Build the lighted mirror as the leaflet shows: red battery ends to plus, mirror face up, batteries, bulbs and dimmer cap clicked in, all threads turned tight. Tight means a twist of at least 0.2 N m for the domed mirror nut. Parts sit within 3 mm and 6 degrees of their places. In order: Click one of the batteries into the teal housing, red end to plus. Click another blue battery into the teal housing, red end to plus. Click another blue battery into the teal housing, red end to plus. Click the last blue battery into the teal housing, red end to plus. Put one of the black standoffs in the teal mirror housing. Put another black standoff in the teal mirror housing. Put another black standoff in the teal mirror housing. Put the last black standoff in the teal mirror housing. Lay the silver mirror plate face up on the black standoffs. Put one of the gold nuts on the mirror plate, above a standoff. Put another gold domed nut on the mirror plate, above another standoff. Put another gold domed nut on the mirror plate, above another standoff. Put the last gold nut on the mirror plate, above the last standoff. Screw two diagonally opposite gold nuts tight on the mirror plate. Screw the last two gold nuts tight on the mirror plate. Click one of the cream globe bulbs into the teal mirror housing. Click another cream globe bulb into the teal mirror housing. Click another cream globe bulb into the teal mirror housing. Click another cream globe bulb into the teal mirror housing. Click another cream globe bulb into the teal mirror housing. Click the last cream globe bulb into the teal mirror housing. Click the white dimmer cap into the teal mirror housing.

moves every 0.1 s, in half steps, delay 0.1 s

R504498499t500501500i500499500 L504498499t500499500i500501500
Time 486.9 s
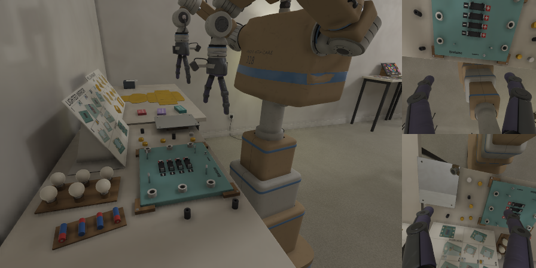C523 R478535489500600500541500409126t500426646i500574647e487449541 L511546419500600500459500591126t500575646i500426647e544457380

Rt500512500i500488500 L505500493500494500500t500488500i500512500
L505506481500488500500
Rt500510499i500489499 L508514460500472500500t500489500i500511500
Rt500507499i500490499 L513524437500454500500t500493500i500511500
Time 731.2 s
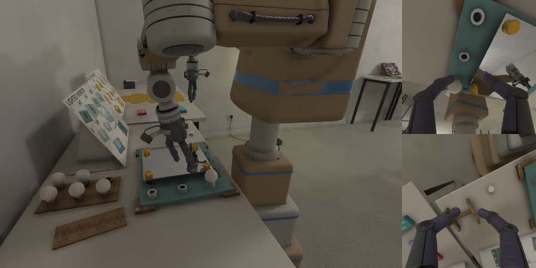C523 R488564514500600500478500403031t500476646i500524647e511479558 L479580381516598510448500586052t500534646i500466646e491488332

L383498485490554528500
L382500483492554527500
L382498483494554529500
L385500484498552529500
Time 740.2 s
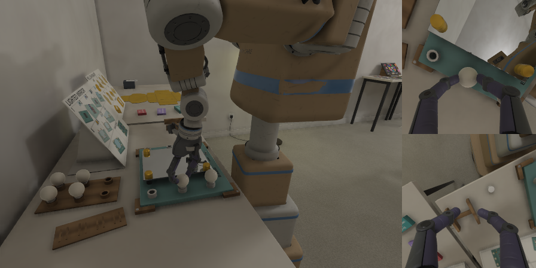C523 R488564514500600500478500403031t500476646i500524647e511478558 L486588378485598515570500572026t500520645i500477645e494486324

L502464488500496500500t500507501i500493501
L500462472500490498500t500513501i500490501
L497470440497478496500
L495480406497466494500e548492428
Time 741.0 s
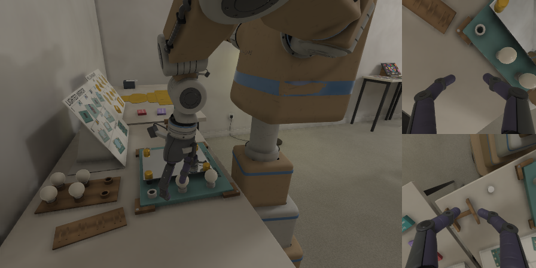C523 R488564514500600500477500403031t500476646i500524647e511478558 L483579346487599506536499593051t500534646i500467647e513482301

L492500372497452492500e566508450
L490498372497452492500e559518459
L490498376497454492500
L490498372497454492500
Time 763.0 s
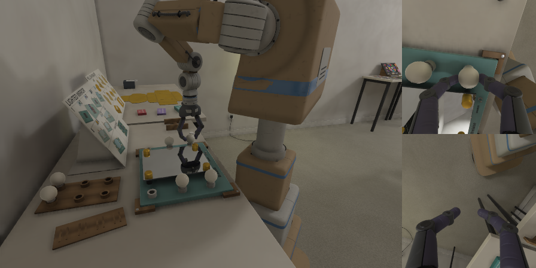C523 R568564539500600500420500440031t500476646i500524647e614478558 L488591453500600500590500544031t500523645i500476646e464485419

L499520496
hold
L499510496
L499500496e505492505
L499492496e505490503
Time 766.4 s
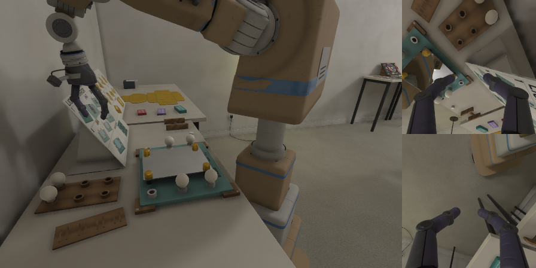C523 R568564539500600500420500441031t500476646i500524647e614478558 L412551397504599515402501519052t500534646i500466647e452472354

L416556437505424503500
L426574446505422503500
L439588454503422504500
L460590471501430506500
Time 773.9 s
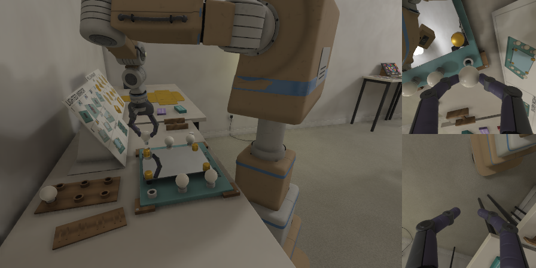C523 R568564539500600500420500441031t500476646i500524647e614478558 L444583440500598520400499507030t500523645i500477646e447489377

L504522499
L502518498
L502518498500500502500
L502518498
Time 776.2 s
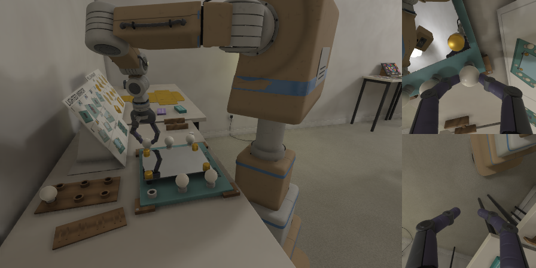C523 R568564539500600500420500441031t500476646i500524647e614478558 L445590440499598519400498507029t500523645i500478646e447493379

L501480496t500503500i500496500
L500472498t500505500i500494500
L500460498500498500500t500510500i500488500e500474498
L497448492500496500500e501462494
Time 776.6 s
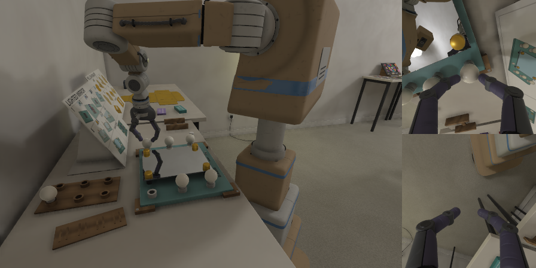C523 R568564539500600500420500440031t500476646i500524647e614478558 L445586440499598519400498507036t500527645i500475646e447490378

L484438472500492498500e499460468
L469432450500488498500t500502501i500497501
L453440426500484498500
L443454409500482500500
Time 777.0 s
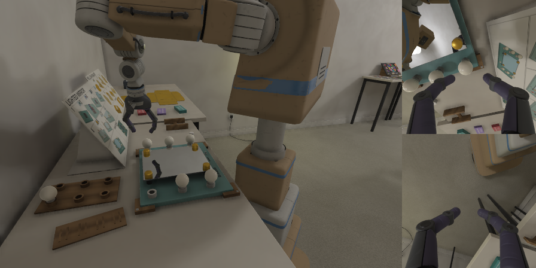C523 R568564539500600500420500440031t500476646i500524647e614478558 L440573433498598519400498500052t500535646i500466646e447482367

L437472402502484500500
L433482397500484500500
L433488397500482498500
L433492399500482500500
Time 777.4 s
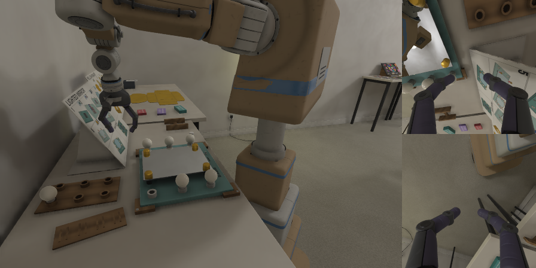C523 R568564539500600500420500441031t500476646i500524647e614478558 L426567412496598520401499488053t500535646i500466647e451482350

L435498398500482500500e516502457
L437502400500482500500e514500468
L435504400500482500500
L435510400498482502500
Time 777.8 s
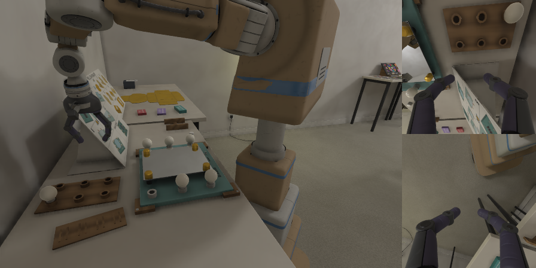C523 R568564539500600500420500441031t500476646i500524647e614478558 L412567391495598520403500474053t500535646i500466647e454483341

L435520398498482502500
L438530406500482502500
L451542424500484502500
L463552443498486502500
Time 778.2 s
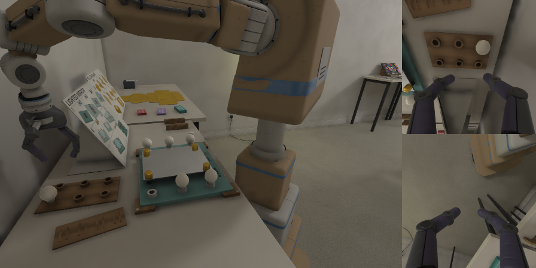C523 R568564539500600500420500441031t500476646i500524647e614478558 L398573370493598520407501462053t500535646i500466647e453487342

L479546469498490500500
L492534489498494500500
L500516500
L502502500500498502500
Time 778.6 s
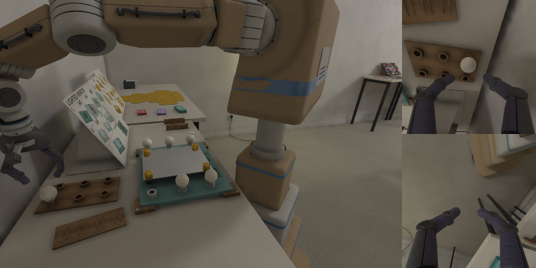C523 R568564539500600500420500441031t500476646i500524647e614478558 L394582364492598519410501457053t500535646i500466647e452492346

hold
hold
L504498501
hold
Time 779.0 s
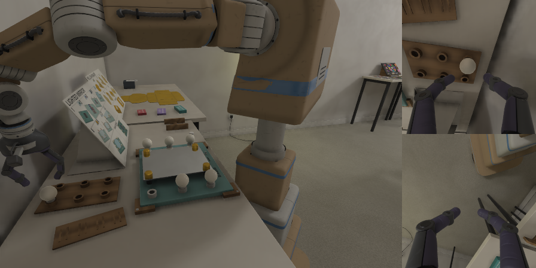C523 R568564539500600500420500441031t500476646i500524647e614478558 L394582364491598519410500456053t500535646i500466647e452492345

L504502501
L503512504
L503526506
L503540504
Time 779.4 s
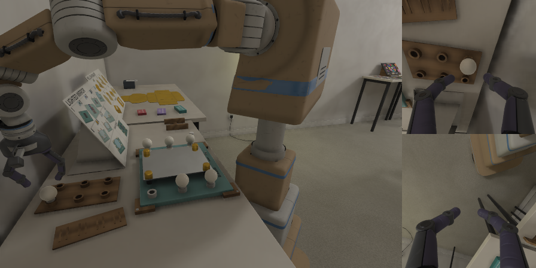C523 R568564539500600500420500441031t500476646i500524647e614478558 L394585365491598519410500456053t500535646i500466647e451494346

L502542502
L504534501
L504520499
hold
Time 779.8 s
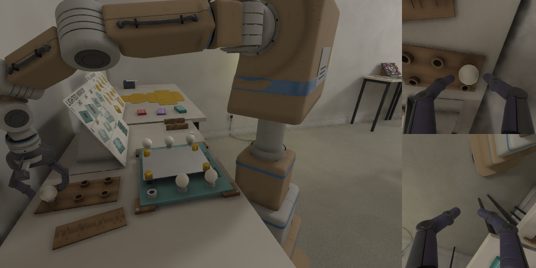C523 R568564539500600500420500441031t500476646i500524647e614478558 L394593365492598519410501456053t500535646i500466647e451499349

hold
hold
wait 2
L502496502
hold
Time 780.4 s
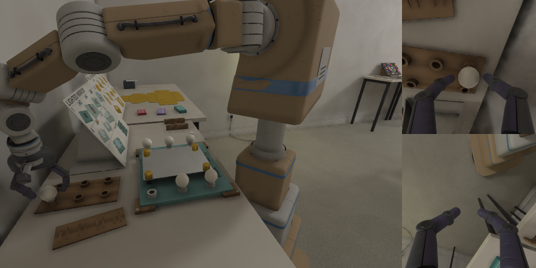C523 R568564539500600500420500441031t500476646i500524647e614478558 L394594365491598519410500456053t500535646i500466647e451499349

hold
L504496501
hold
Lt500494500i500506500
hold
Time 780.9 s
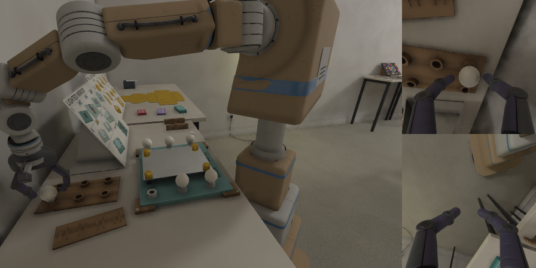C523 R568564539500600500420500441031t500476646i500524647e614478558 L394594365491598519410500456052t500535646i500466647e451499349

Lt500494500i500506500
Lt500494500i500506500
Lt500494500i500506500
Lt500494500i500506500
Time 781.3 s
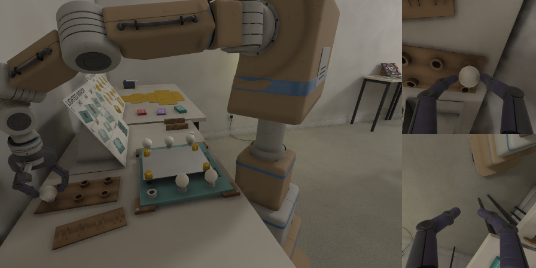C523 R568564539500600500420500441031t500476646i500524647e614478558 L394594365491598519410500456037t500526646i500473647e451499349

Lt500498499i500502499
Lt500490496i500515495
Lt500481493i500528489
Lt500475490i500536484
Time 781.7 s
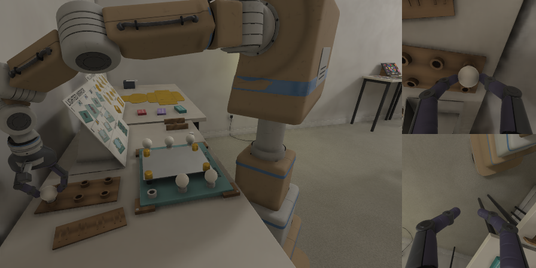C523 R568564539500600500420500441031t500476646i500524647e614478558 L394594365491598519410500456032t500524646i500475647e451499349

L502494500
L504484497i500535484
L504474499500502500500
L510462501500510500500
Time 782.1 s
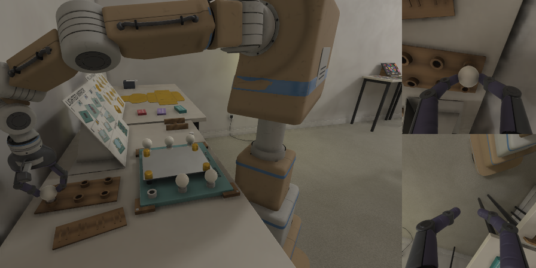C523 R568564539500600500420500441031t500476646i500524647e614478558 L394592365491598519410500456030t500523646i500476646e451497348

L520456501500522500500
L547460503500544500500
L570470506500564500500
L586478508500578500500e524488456
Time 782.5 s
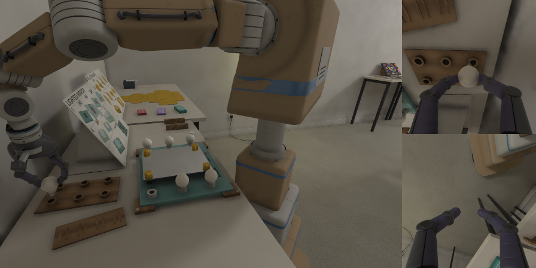C523 R568564539500600500420500441031t500476646i500524647e614478558 L401584366495598520402500478030t500523646i500477646e454491340

L594484509500586500500e523492460
Re496500501 L596490508500588498500e518494471
L596494510500590498500e515496478
L596498510500588498500e513504480
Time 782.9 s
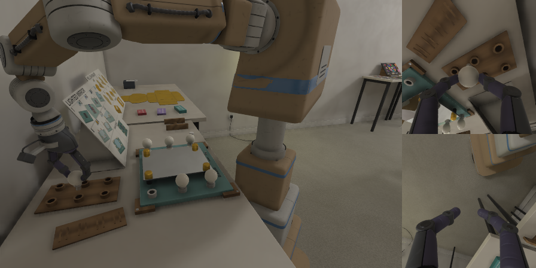C523 R568564539500600500420501441031t500476646i500524647e614478558 L420582368507598519408499539030t500523646i500477646e459489331

L594494511500586498500
L596498510500588498500
L596498510500588498500
L594498511500586498500
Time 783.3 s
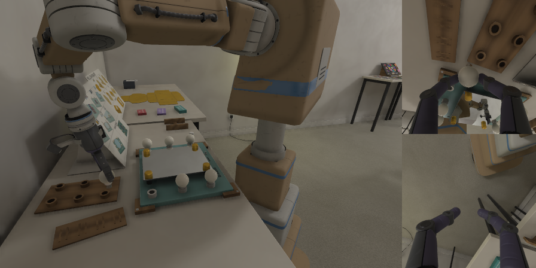C523 R568564539500600500420500441031t500476646i500524647e614478558 L440582370517598510449500586030t500523646i500477646e462490328

L596498510500586498500
L586498508499576496500
L572498508499564496500
L551498505500546498500
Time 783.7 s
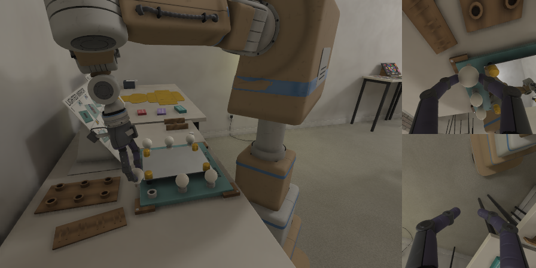C523 R568564539500600500420500441031t500476646i500524647e614478558 L458582372520598498506501600030t500523646i500477646e461490329

L535498503502530498500
L516496502
hold
L502498500500500500500
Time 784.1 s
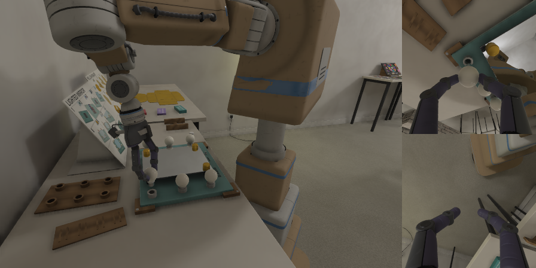C523 R568564539500600500420500441031t500476646i500524647e614478558 L464582372520598495524500597030t500523646i500477646e460490330

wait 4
L502498498
hold
hold
hold
L498512498e495496509
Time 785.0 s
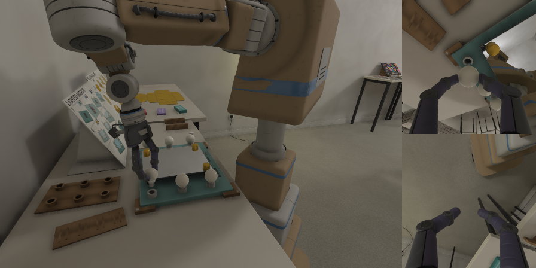C523 R568564539500600500420500441031t500476646i500524647e614478558 L464582372520598495524500597030t500523646i500477646e460490330

L495522497
L497522496
L502520498
L502518500
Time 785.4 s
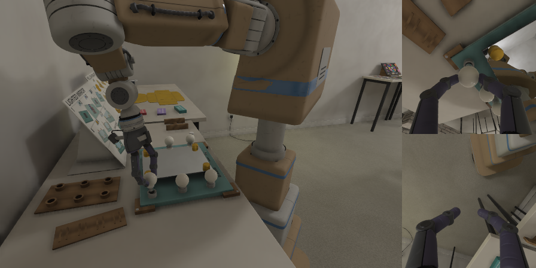C523 R568564539500600500420500441031t500476646i500524647e614478558 L464587372520598495524500597030t500523646i500477646e459491332

L502516498
L502516500
L502516500
L500514500
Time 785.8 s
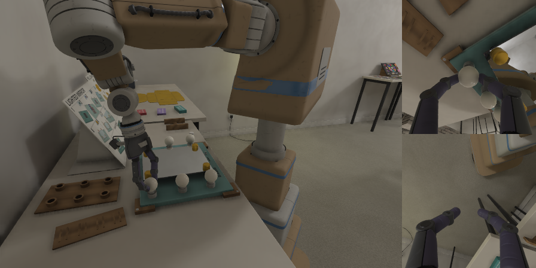C523 R568564539500600500420500441031t500476646i500524647e614478558 L464590372521598495524500597030t500523646i500476646e458492333

L500516498e500514502
L500520498
L498522498
hold
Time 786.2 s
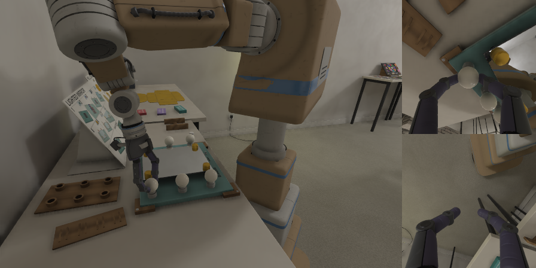C523 R569564539500600500420500441031t500476646i500524647e613478558 L464591372520598494524500597030t500522645i500475645e458493333

hold
L497510496
L497500496
L497494496
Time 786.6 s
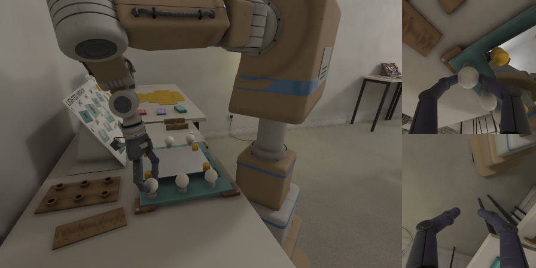C523 R568564539500600500420500440031t500476646i500524647e613478558 L464591372521598495524500597030t500523645i500476645e459493332

L498488498
L500488498
hold
L500490500t500475490i500532485
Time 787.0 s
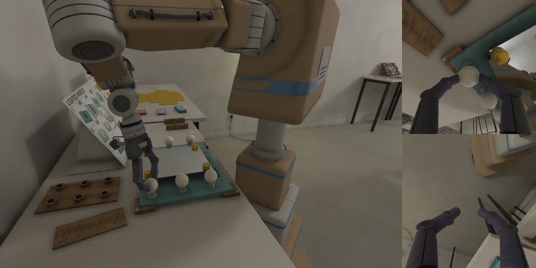C523 R568564539500600500420500441031t500476646i500524647e614478558 L464590372520598495524500597029t500523646i500478646e459493332

hold
Lt500481493i500525490
Lt500494498i500509497
L500488500t500502500i500499500
L500480500t500504500i500497500
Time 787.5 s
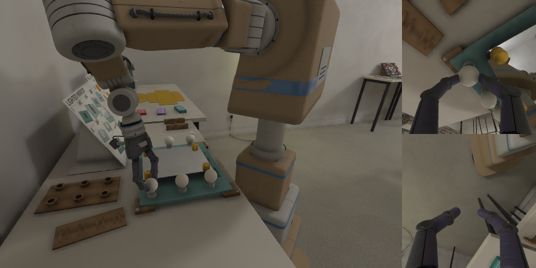C523 R568564539500600500420500441031t500476646i500524647e614478558 L464590372520598495524500597029t500523646i500478646e459493331

L502474502t500506500i500494500
L505466505500498500500t500508500i500491500
L507462517500492500500
L511468549500482500500
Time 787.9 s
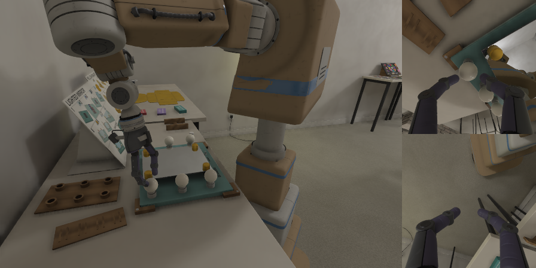C523 R568564539500600500420500441031t500476646i500524647e614478558 L464584373520598496523500597043t500530646i500471646e460491331

L518478580500472500500
L523486602500462498500
L524492614500458498500e457490591
L525494618500456500500
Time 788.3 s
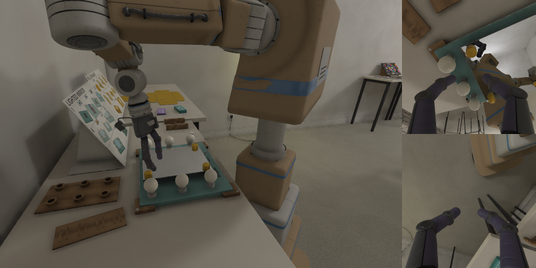C523 R568564539500600500420500441031t500476646i500524647e614478558 L467580391521598500501500600048t500532646i500468646e452489346

L527496615500456500500
L527498617502456500500
L524498614502458500500
L525498616502456500500
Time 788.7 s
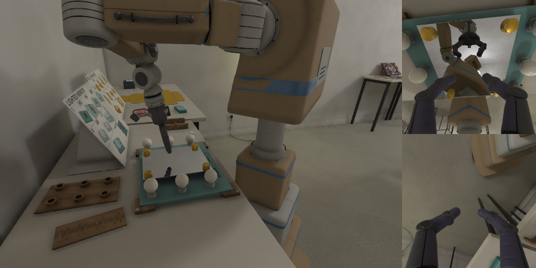C523 R568564539500600500420500441031t500476646i500524647e614478558 L472580416520598506470501595048t500532646i500468646e447490367

L524498614502456502500
L524498614502458502500e507504606
L524498614502458500500
L524498614502458500500
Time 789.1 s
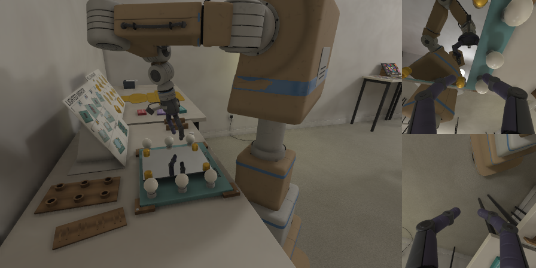C523 R568564539500600500420500441031t500476646i500524647e614478558 L477580441517598511442501581048t500532646i500468646e449491389

L524500612502458502500
L524502614502456502500
L522506612502456502500
L524512614502456502500
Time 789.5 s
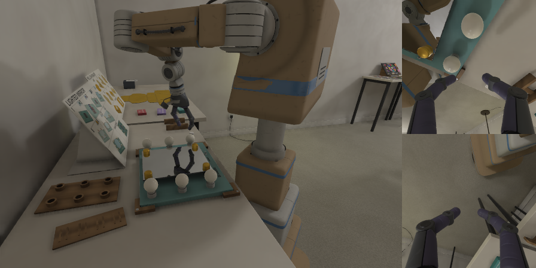C523 R568564539500600500420500441031t500476646i500524647e614478558 L482581466513598516419501559048t500532646i500468646e457494410

L522518608502458502500
L519528592502462502500
L514536571502468502500
L508536539502478502500
